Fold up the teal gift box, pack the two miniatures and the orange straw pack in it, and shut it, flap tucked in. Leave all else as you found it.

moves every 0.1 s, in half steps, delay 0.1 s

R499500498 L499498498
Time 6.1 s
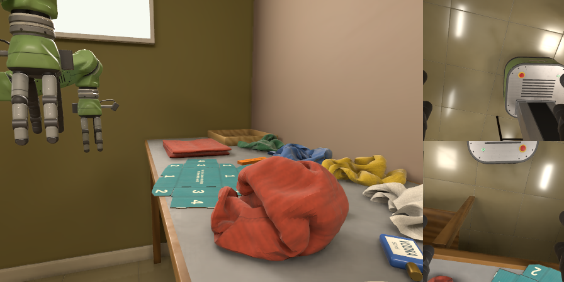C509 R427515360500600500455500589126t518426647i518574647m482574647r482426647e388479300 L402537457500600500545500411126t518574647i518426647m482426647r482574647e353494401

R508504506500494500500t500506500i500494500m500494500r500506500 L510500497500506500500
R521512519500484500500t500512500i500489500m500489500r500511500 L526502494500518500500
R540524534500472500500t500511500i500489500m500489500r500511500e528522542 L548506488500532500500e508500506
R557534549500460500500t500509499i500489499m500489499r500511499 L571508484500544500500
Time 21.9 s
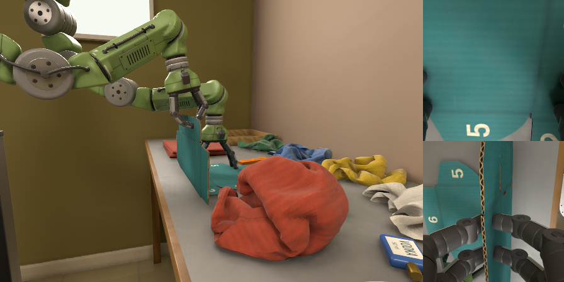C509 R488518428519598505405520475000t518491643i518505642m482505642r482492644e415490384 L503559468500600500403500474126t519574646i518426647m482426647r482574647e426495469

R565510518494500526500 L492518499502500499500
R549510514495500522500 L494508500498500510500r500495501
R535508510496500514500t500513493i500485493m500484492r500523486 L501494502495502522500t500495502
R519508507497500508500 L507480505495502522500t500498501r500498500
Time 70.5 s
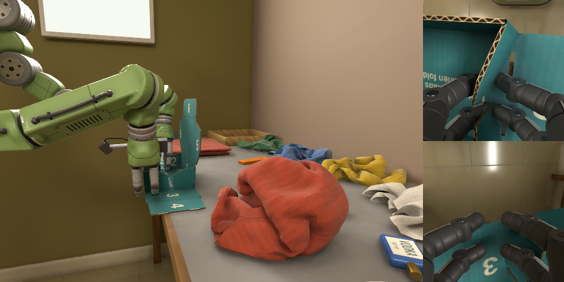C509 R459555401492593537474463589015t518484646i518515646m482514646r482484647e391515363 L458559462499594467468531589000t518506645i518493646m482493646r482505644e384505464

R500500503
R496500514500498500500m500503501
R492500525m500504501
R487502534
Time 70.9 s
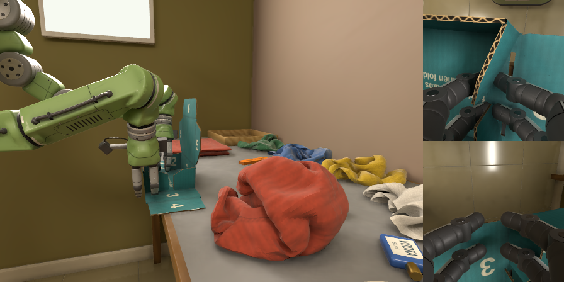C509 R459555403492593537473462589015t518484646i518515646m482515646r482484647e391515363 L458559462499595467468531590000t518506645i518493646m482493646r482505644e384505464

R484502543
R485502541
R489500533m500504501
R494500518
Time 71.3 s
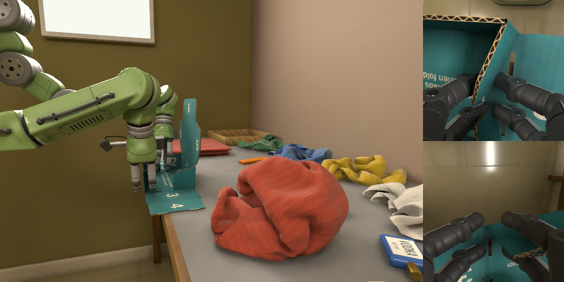C509 R456555411492593537473463589015t518484646i518515646m482517647r482484647e390516364 L458559462499594467468531589000t518506645i518493646m482493646r482505644e384505464

hold
hold
R502500496m500501500
R507500481
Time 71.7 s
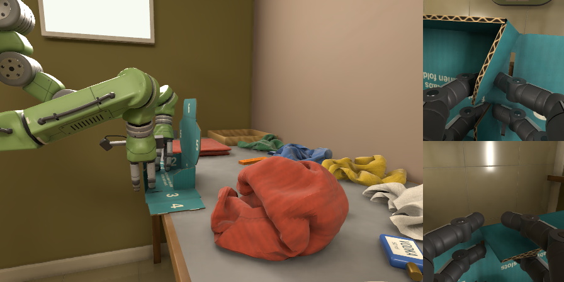C509 R455555412492593537473462589015t518484646i518515646m482518647r482484647e390516365 L458559462499594467468531589000t518506645i518493646m482493646r482505644e384505464

R513500463m500499500
R521502438
R525500418504500502500t500497500i500504500m500502499r500497500
R525494405516500507500t500496500i500505500r500496500
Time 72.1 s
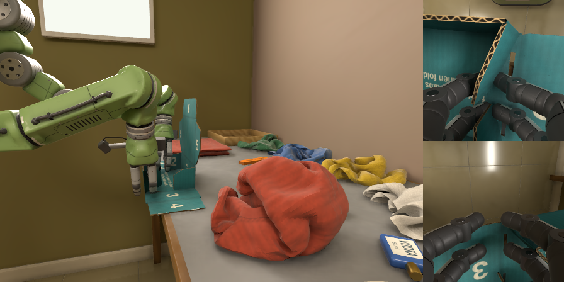C509 R458555402492592538473462588015t518484646i518515646m482518647r482484647e390516363 L458559462499594467468531589000t518506645i518493646m482493646r482505644e384505464

R520488404529498512500t500498500i500503500m500501499r500497500
R517490415530498514500t500496500i500505500m500503500r500495500
R514498430525500510500i500503500r500497500
R508518451515500505500t500497500i500503500m500503500r500497500
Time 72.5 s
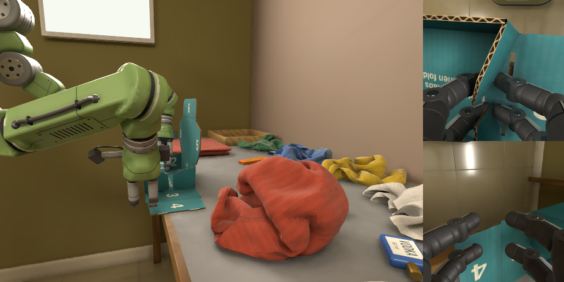C509 R462552383485582555477443579025t518479646i518520646m482520646r482480647e395513358 L458559462499594467468531589000t518506645i518493646m482493646r482505644e384505464

R504536471508500503500i500502500r500498500
R500544482
R501542486
R502528493
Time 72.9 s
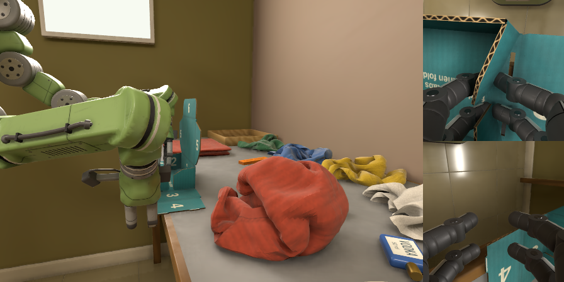C509 R463559377483578560478438575029t518477647i518523646m482522646r482477647e398513355 L458559462499594467468531589000t518506645i518493646m482493646r482505644e384505464

R502510499
hold
hold
hold
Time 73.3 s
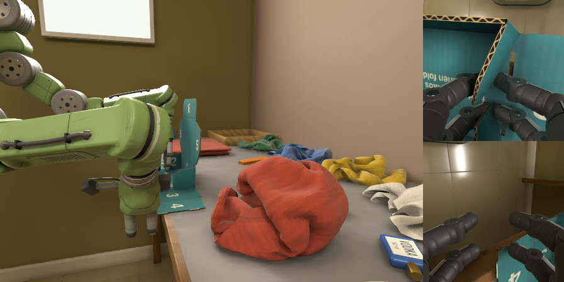C509 R463562376483579559478438576029t518477647i518523646m482523646r482477647e398514355 L458559462499594467468531589000t518506645i518493646m482493646r482505644e384505464

hold
R499500517
R497500534
R495498544
R496494545
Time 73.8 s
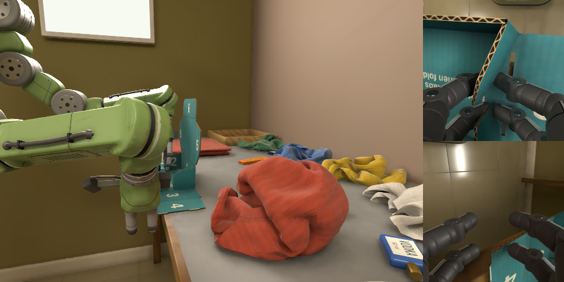C509 R462562379483579559478438576029t518477647i518523646m482523646r482477647e397514356 L458559462499595467468531590000t518506645i518493646m482493646r482505644e384505464

R498480531
R499460517
R498438513
R497422518
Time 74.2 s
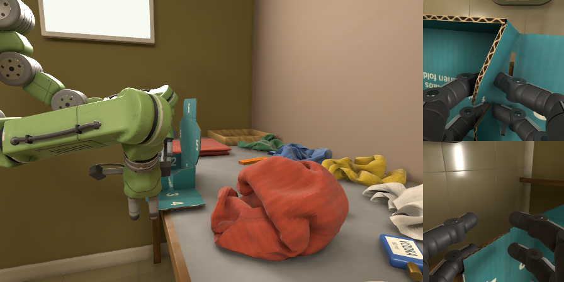C509 R461557386483579559478439576029t518477647i518523646m482523646r482477647e396515357 L458559462499594467468531589000t518506645i518493646m482493646r482505644e384505464

R493420532
R491424545r500502499
R487434556r500503499
R488444566498498501500
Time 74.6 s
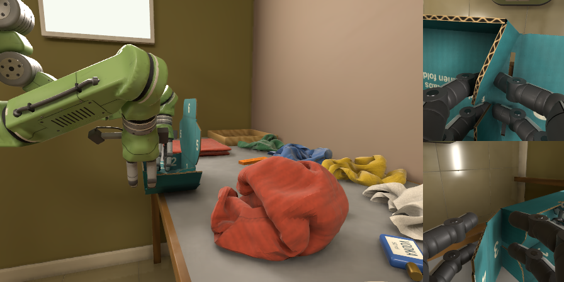C509 R460541392484579559478439576029t518477647i518523646m482523646r482475647e396511359 L458559462499594467468531589000t518506645i518493646m482493646r482505644e384505464

R493458575494498500500r500504499
R499470582492500497500
R503484584489500496500
R505494580486500496500r500503499
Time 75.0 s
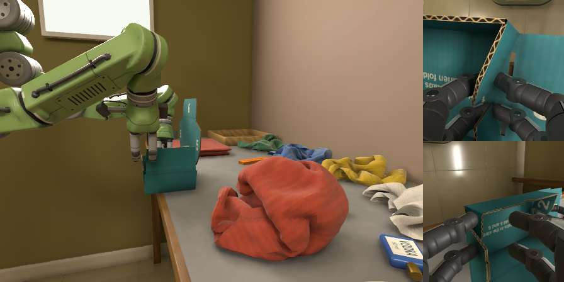C509 R458531407484582555477442578029t518477647i518523646m482523646r482476647e397509363 L458559462499594467468531589000t518506645i518493646m482493646r482505644e384505464

R504500557489500496500
R506500529495500497500
R514502486500500500500
R522502449505500503500
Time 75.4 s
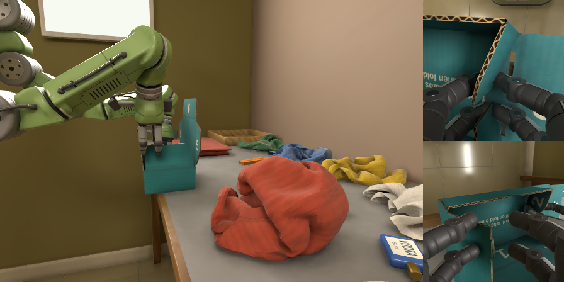C509 R459530419486586548476450583029t518477647i518523646m482523646r482476646e401509368 L458559462499594467468531589000t518506645i518493646m482493646r482505644e384505464

R534512429508500503500r500502500
R540522427508500501500
R541534431506500500500r500501501
R539538438r500500501
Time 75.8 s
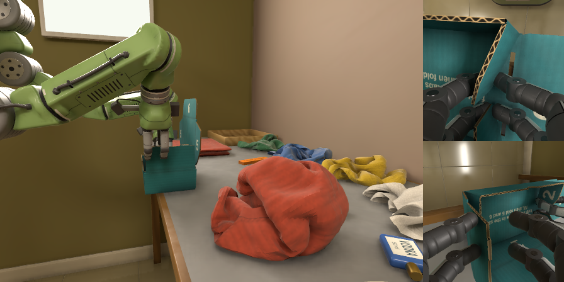C509 R465533406485584553476445580029t518477646i518523646m482523646r482479646e403508364 L458559462499594467468531589000t518506645i518493646m482493646r482505644e384505464

R538526446500500500500r500499500
R538508455r500498500
R536490462
R532480467t500497500i500502500m500502500r500497500
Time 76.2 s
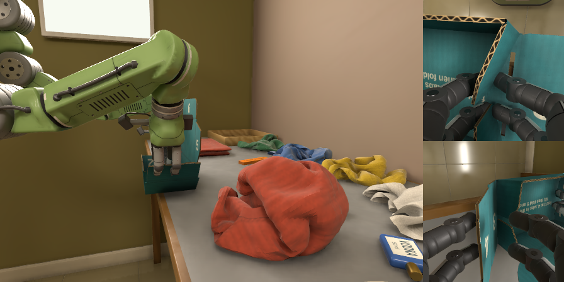C509 R473538394484583554477444579029t518477646i518523646m482523646r482478646e409506360 L458559462499594467468531589000t518506645i518493646m482493646r482505644e384505464

R525488471
R518502472i500503500m500503500r500497500
R514516467t500498500i500503500m500503500r500497500
R514524464
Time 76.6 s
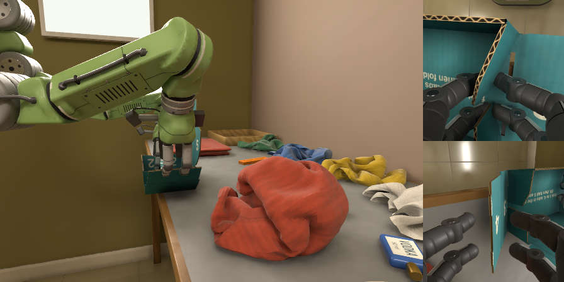C509 R478536387485583554477444579034t518475647i518525647m482524646r482475646e414503358 L458559462499594467468531589000t518506645i518493646m482493646r482505644e384505464

R511528470
R507526481
R503518492
hold
